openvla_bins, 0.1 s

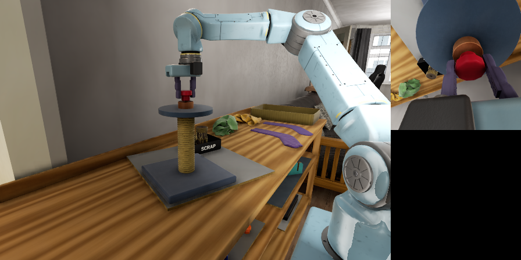R -14 -115 678, 0 96 26, -85 14 -51, 39. Camera 361, 0 -96 -26

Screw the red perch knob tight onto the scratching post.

129 130 125 128 162 137 111
